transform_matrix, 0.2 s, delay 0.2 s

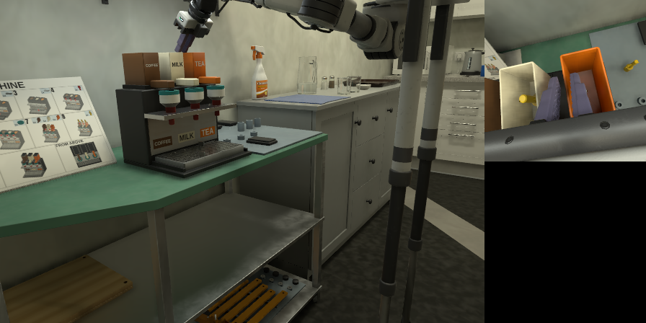R 771 333 1141, 65 0 -76, 0 -100 0, 15. Base. Camera -131 1164 1103, 60 -75 -27, -79 -62 -3
matrix: 0.757 -0.001 0.654 0.771 -0.001 -1.000 0.000 0.333 0.654 0.000 -0.757 1.141; gripper: 0.015
base: 0.000 0.000 0.000

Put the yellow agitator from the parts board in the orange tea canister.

matrix: 0.758 -0.001 0.653 0.786 -0.002 -1.000 0.001 0.265 0.653 -0.002 -0.758 1.163; gripper: 0.026
